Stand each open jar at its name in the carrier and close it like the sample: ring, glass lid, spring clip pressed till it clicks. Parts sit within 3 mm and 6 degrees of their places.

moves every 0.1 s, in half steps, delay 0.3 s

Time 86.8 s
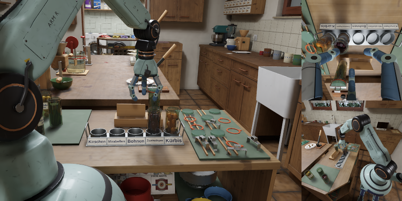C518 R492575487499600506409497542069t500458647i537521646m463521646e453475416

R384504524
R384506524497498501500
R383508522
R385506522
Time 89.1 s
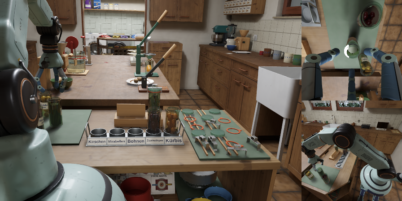C518 R399577504500600500409500541069t500458647i537521646m463522646e410482424

R498550499
R500532500501500498500
R500516500
hold
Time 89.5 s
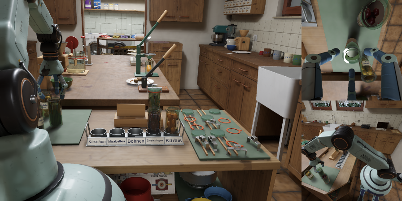C518 R398586504500600500409500541069t500458647i537521646m463522646e409486426

R500500500
Rt500505500i496498500m504498500
hold
Rt500505500i496498500m504498500
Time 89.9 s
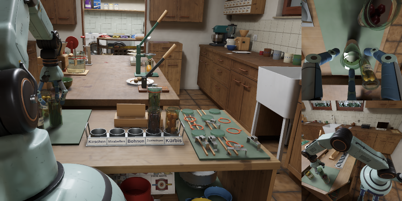C518 R398590504501600500409500541069t500458647i537521646m463522646e408488427

Rt500505500i496498500m504498500
Rt500505500i496498500m504498500
Rt500505500i496498500m501499500
Rt500501500i499499500m501499500
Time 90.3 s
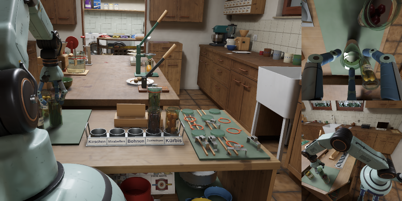C518 R398590504500600500409500541061t500462647i534519646m466520646e408488427

Rt500507498i491495498m509494498
Rt500513495i483490494m518490494
Rt500517494i479488492m522487492
Rm521488492
hold
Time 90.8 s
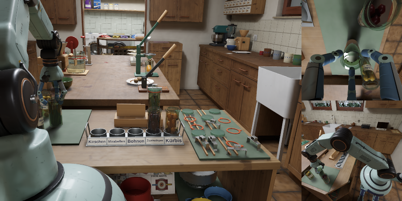C518 R398590504500600500409500541054t500467647i531518647m468518647e408488427

hold
hold
hold
R500496500
hold
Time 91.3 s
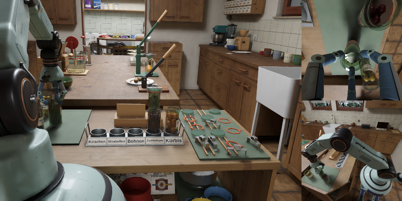C518 R398590504501600500409500541049t500469646i528516646m471517646e408488427

R500496500
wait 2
R510484501
R523472499
R557466500
R589464500
R611468504
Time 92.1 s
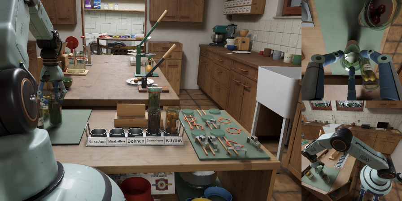C518 R399589505501600500409500541049t500469646i528516646m471517646e409487427

R618474502
R621480497
R620482490
R618486481
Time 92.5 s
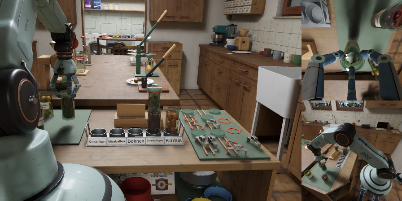C518 R416582505500600500409500541049t500469646i528516646m471517646e417483426

R616488474
R615490465
R612492456
R610496449
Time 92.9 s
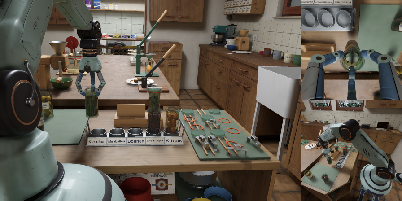C518 R442579503500600500409500541048t500469646i528516646m471517646e429480424

R606500443
R600506443
R589512450
R563518464498500499500
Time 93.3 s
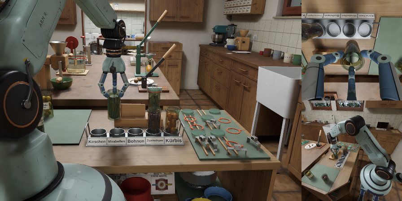C518 R466578494500600501409499541048t500469646i528516646m471517646e440476420

R534522480t500513496m519491493
R513514494
R503502499
hold
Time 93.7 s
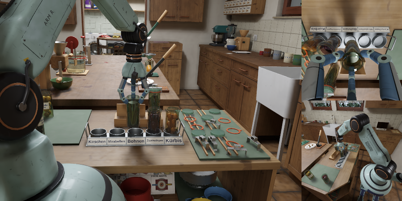C518 R485581483499600500409499541048t500470646i528516646m471517646e450474417

hold
hold
hold
hold
hold
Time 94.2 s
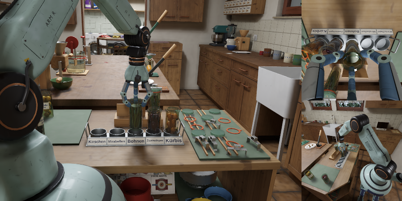C518 R487583482500600500409500541048t500470646i528516646m471517646e451475417

hold
R500500500
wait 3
R500512500
R502526501
R502536501
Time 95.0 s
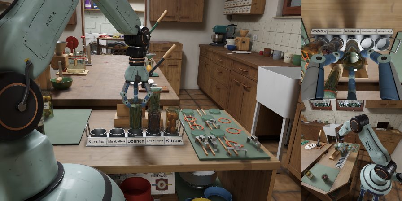C518 R487583482500600500409500541048t500470646i528516646m471517646e451475417

R500538500
R498530499
R498522499
R500510500
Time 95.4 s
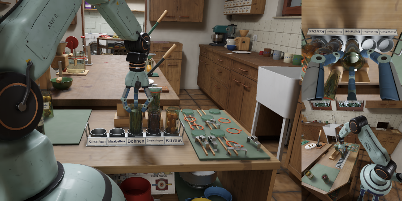C518 R487589483500600500409500541048t500470646i528516646m471517646e452477419

hold
hold
R501508498t500506498i490495497m510495497
Rt500499500i499500500m500500501
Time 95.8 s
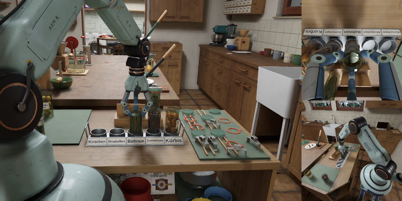C518 R487592483500600500409499541048t500470646i528516645m471517646e452479421

Rt500498500i502501500m498501500
Rt500496500i503502500m497502500
Rt500492500i506504500m494503499
Rt500492501i506504501m494503501
Ri503502501m497501501
hold
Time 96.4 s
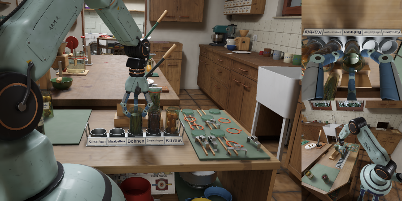C518 R487593483500600500409500541053t500467646i531517646m469518646e452480421

Rm501500500
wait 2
R497484501
R493464502
R471444511
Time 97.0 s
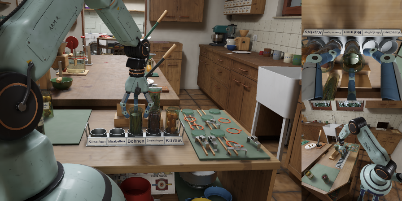C518 R487593482500600500409500541065t500459647i535520647m464521647e452480421

R444432523t500498500i502501500m498501500
R416444537502500501500
R398462546t500498500
R391480548i501501500
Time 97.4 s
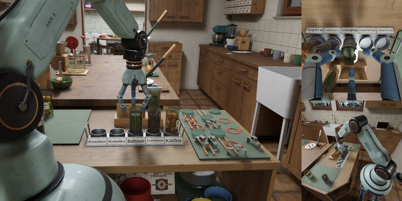C518 R483584484500600500409500541065t500459647i535520647m464521647e450477419

R387488548502500501500
R387496546
R389500547
R388502549501500503500
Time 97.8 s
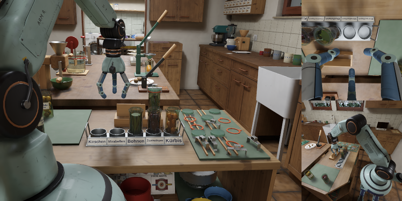C518 R464577492500600501409500541069t500457647i537521647m463522647e439474419

R388502549503500503500
R387502548
R387504546
R387502546
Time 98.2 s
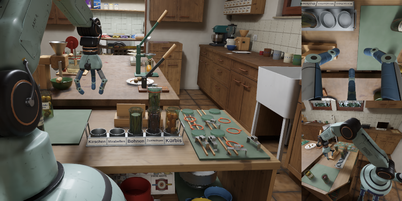C518 R436577504500600502409499541069t500457647i537521646m463522647e428478423

R389502547504500501500
R389502547
R389502547503500503500
R391502548
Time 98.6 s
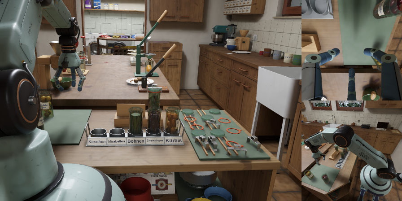C518 R412577515500600503409499541069t500457647i537521646m463522647e417487429

R400504544
R426504532
R455502521
R480500510
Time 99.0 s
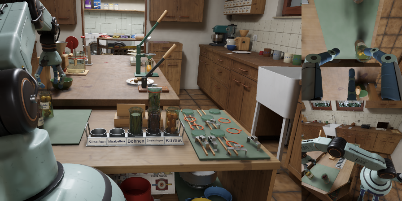C518 R388577525499600504409498542069t500457647i537521646m463522647e408502436

R494502504502500501500
hold
hold
hold
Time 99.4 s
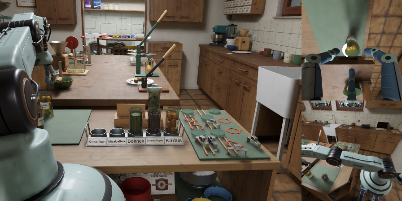C518 R379578528499600504409497542069t500457647i537521646m463522647e404521442

hold
hold
R503510499
R503526497497500501500
R504542495
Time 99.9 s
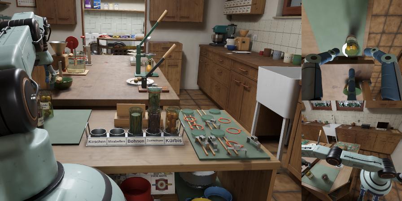C518 R379578528499600505409497542069t500457647i537521646m463522647e404520442

R503554497498500499500
R501544498
R501532498
R500516500
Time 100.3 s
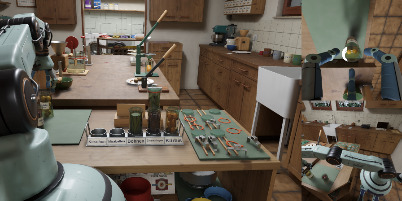C518 R380585528499600504409497542069t500457647i537521646m463522647e404519441

hold
hold
Rt500505500i496498500m504497500
hold
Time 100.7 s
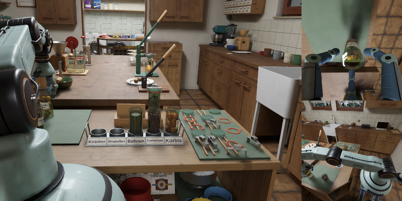C518 R380591527499600503409498541069t500457647i537521646m463522647e403520442

Rt500505500i496498500m504498500
Rt500505500i496497500m504498500
Rt500505500i496497500m504498500
Rt500505500i496497500m504498500
Rt500505500i500501500m500501500
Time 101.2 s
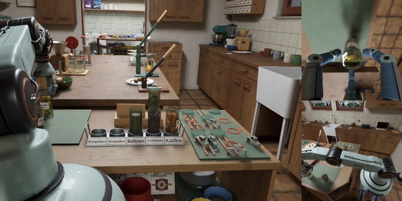C518 R380591527499600504409498541061t500462647i534520647m466519647e403520442

Rt500503499i496498499m504498499
Rt500508497i488493496m512493496
Rt500514495i480488493m520488493
Rt500516494i478488491m522487491
Rm521488492
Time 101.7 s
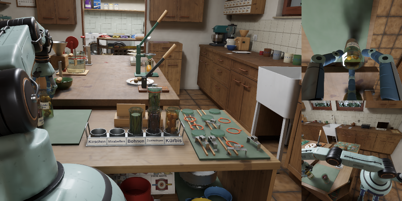C518 R380591527499600504409498541055t500468647i532518647m468519647e403520442

Ri480489492
Rm519490492
hold
hold
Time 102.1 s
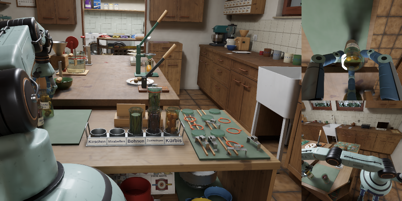C518 R380591527499600503409498541048t500470646i529517646m471516646e403520442

hold
R500496500
hold
R500496500
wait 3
R508486496i481488492m520491492
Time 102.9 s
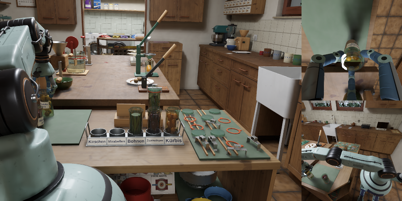C518 R380591528499600504409498541048t500470646i529517646m471516646e403520442

R521474494
R553466488
R582464481
R601466475498500499500
R609472471
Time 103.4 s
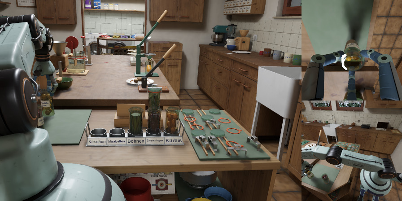C518 R382588527499600504409498541048t500470646i529516646m472517646e404516441

R611478470
R613480466
R608484461
R608486454
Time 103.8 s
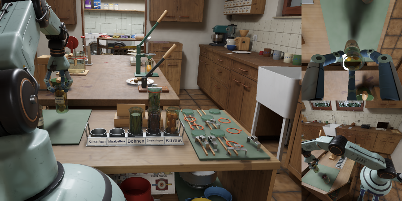C518 R402582522499600503409498541048t500470646i529516646m472517646e413499436

R604488449
R600488441
R596490435497500497500
R593494430
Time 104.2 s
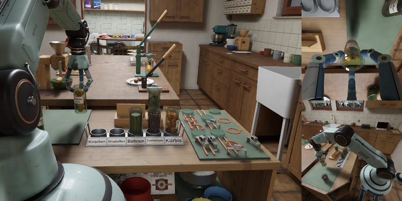C518 R426579514499600503409497541048t500470646i529516646m472517646e423487430

R591498425
R588500422498498499500
R582506426
R575514435
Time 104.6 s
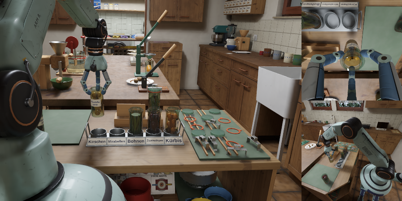C518 R447577500499600502409498541048t500470646i529516646m472517646e431477422

R551518456
R527520475
R512512489
hold
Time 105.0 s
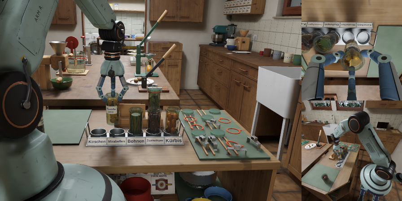C518 R465579484499600502409498541048t500470646i529516646m472517646e439470414

Ri480490492m518490493
hold
hold
hold
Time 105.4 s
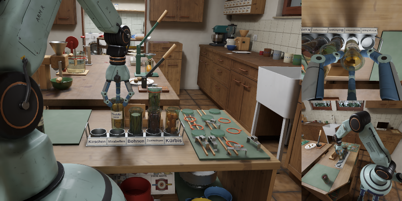C518 R469582481499600502409499541048t500470646i529516646m472517646e441470414

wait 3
R498500499
hold
R500500500
hold
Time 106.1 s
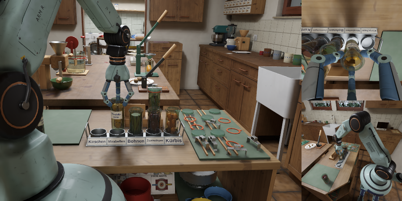C518 R469582481499600502409499541048t500470645i529516646m472516646e441470414

hold
R498512499499500502500
R499528497
R499540497497500501500
R500542500
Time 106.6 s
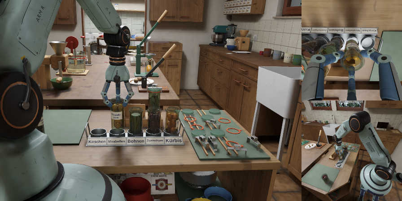C518 R469583481499600502409499541048t500470645i529516646m472516646e441471414

R500536500
R500522500
R501512498
hold
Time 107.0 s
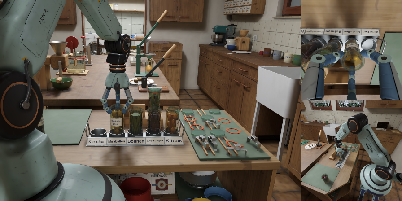C518 R468591481498600500409498541048t500470645i529516646m472516646e442474418

hold
R500512500t500507498i490494497m510495497
Rt500499500i499500500m500500501
Rt500498500i501501500m498501500
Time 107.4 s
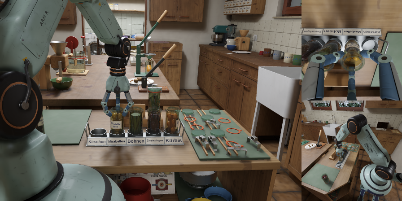C518 R469593481498600501409498541047t500470645i528516645m472516645e442475419

Rt500496500i503502500m497502500
Rt500492501i505503501m495503500
Rt500492501i506504501m495503501
Ri503502501
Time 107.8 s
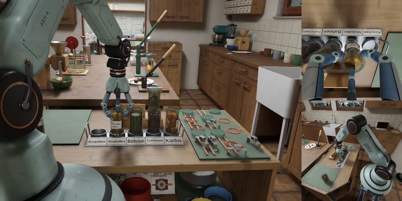C518 R469594481498600500409498541051t500468645i530517645m470517646e442475419

R500500500
Rt500499500
Rt500499500
hold
hold
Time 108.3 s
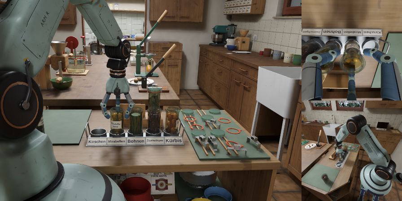C518 R469594481498600500409498541065t500460646i535520647m465520647e442476419

R500482500
R494462500
R467442497
R434432497t500498500i502501500m498501500
R404442497
R383462496
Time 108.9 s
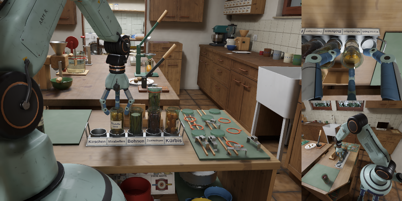C518 R467589481498600500409498541065t500459646i535520647m465520647e442474418

R377480496
R373488495
R373496495500502500500
R373500495
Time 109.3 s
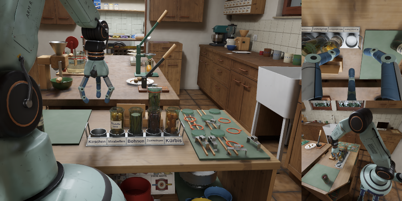C518 R446578480499600501409499541069t500458646i537521646m463521647e431467410

R372502497
R374500498
R380500498
R387502496
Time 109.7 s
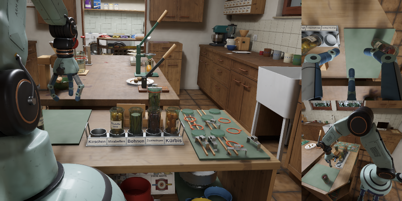C518 R419577479500600501409500542069t500458646i537521646m463521647e418466407

R415502496
R446502498
R477500501
R494500500
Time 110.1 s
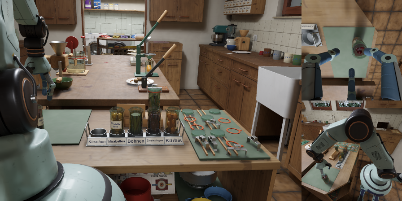C518 R396577478500600501409500542069t500458646i537521646m463521647e407467405

hold
hold
hold
hold
hold
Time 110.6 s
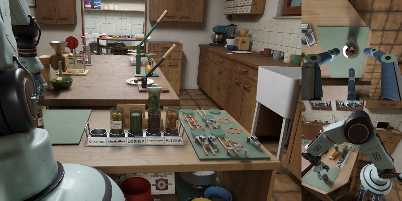C518 R389577478500600501409499541069t500458646i537521646m463521647e405468405

R500512500498500499500
R501528498
R502546501
R502554501
R500546500
R500532500
